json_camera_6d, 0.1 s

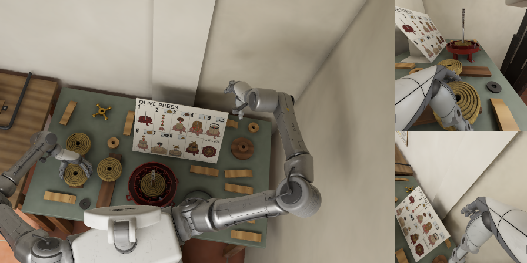R 138 -105 1458, -11 43 90, -31 -87 38, 104, tips 9 -10 133, 25 112 135, 7 113 135, -11 113 131. L -560 206 1760, 2 85 52, -97 13 -18, 103, tips 9 10 132, 26 -107 135, 6 -112 135, -12 -111 131. Base. Camera 1769, 11 -42 -90
{"right": {"position": [0.138, -0.105, 1.458], "rotation": [-0.944, 0.236, -0.232, -0.310, -0.873, 0.375], "gripper": 0.104, "thumb": [0.009, -0.010, 0.133], "index": [0.025, 0.112, 0.135], "middle": [0.007, 0.113, 0.135], "ring": [-0.011, 0.113, 0.131]}, "left": {"position": [-0.560, 0.206, 1.760], "rotation": [0.223, 0.507, -0.833, -0.975, 0.131, -0.182], "gripper": 0.103, "thumb": [0.009, 0.010, 0.132], "index": [0.026, -0.107, 0.135], "middle": [0.006, -0.112, 0.135], "ring": [-0.012, -0.111, 0.131]}, "base": [0.000, 0.000, 0.000]}

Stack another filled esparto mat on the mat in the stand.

{"right": {"position": [0.138, -0.105, 1.458], "rotation": [-0.944, 0.236, -0.231, -0.310, -0.874, 0.374], "gripper": 0.104, "thumb": [0.009, -0.010, 0.133], "index": [0.025, 0.112, 0.135], "middle": [0.007, 0.113, 0.135], "ring": [-0.011, 0.113, 0.131]}, "left": {"position": [-0.560, 0.206, 1.758], "rotation": [0.224, 0.506, -0.833, -0.975, 0.129, -0.183], "gripper": 0.089, "thumb": [0.007, -0.017, 0.134], "index": [0.024, -0.085, 0.137], "middle": [0.007, -0.093, 0.135], "ring": [-0.011, -0.104, 0.132]}, "base": [0.000, 0.000, 0.000]}
